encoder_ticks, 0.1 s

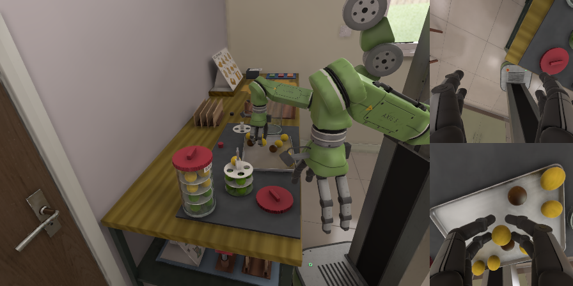R joints 30 -29 51 79 135 126 -131, 360 -358 71, 0 0 -100, -56 -83 0, 15, tips 18 -17 144, 18 14 144, -18 24 146, -18 -25 146. L joints 4 -44 94 68 105 165 -169, 402 222 245, 0 0 -100, 0 -100 0, 126, tips 18 74 147, 18 -74 147, -18 -74 147, -18 74 147. Torso joints 840. Base. Camera 646 591 632, -7 -87 -50, -99 13 -8
2387,1715,2632,2950,3589,3484,562,15,18,-17,144,18,14,144,-18,24,146,-18,-25,146,2098,1551,3115,2822,3244,3921,123,126,18,74,147,18,-74,147,-18,-74,147,-18,74,147,840,0,0,2048

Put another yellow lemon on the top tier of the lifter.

2364,1700,2669,2957,3566,3528,531,15,18,-17,144,18,14,143,-18,14,144,-18,-15,143,2098,1553,3114,2821,3244,3921,123,126,18,74,147,18,-74,147,-18,-74,147,-18,74,147,840,0,0,2048
